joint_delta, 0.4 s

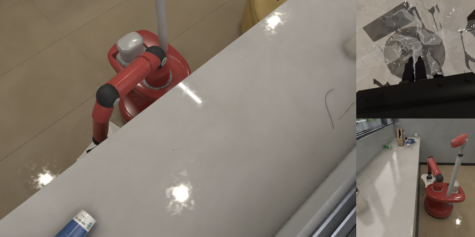R joints 72 65 -10 104 39 15 -25, 136 -453 195, 0 1 -100, -100 0 0, 2. Torso joints 182. Camera 875 -580 1882, -34 30 -89, 67 74 0

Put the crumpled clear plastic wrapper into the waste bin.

R518561523458503472494504
